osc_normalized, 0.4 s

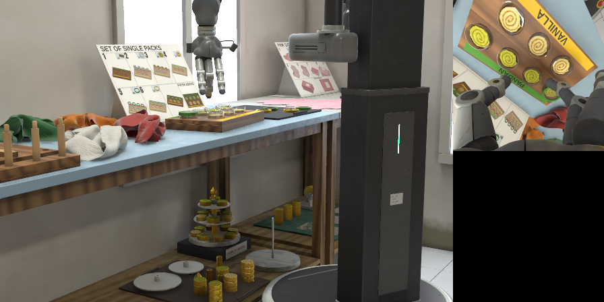R 375 337 118, 4 -1 -100, -95 30 -4, 70, tips 0 -48 174, 30 124 157, 0 45 176, -30 124 157. Base. Camera -1518 1248 277, 87 -45 -17, -46 -89 -1

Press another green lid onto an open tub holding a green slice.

[0.297, -0.505, 0.000, 0.001, 0.007, -0.502, 0.08, 0.000, 0.000, 0.000, 0.000, 0.000, 0.000, 0.000, 0.000, 0.000, 0.000, 0.000, 0.000, 0.000, 0.000, 0.000]
